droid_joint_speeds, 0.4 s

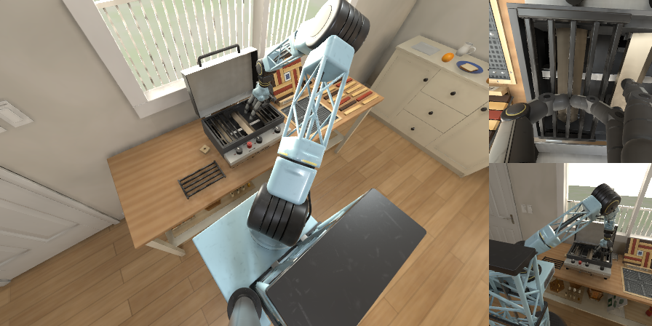R joints 61 53 34 92 -38 44 -98, 649 -462 170, 6 -2 -100, 5 100 -2, 0, tips 0 -14 159, 30 99 175, 0 9 161, -30 95 176. Torso joints 599. Base. Camera -5 161 956, 42 -32 -85, -60 -80 0

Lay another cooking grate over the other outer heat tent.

[-0.04, 0.05, -0.03, -0.08, 0.00, 0.10, -0.01, 1.00, 0.000, 0.000, 0.000, 0.000, 0.000, 0.000, 0.000, 0.000, 0.000, 0.000, 0.000, 0.000, 0.000, 0.000, 0.000, 0.000]
